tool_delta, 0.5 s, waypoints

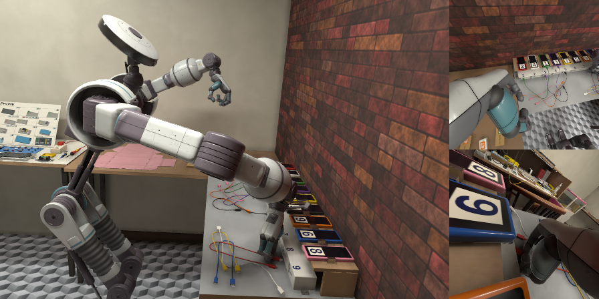R 205 706 1073, -1 100 -3, -54 -3 -84, 0, tips 24 48 133, 28 66 135, 9 54 89. L -28 288 1849, -33 81 -49, -90 -42 -8, 9, tips 24 -37 133, 26 -80 135, 9 -54 93. Base. Camera 707, 2 28 96, 100 -6 0

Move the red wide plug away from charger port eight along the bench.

R500502480499500499500t503521486i504481486m500500493 L500500500500500500501t500500500i499499500m500500500 B500500500
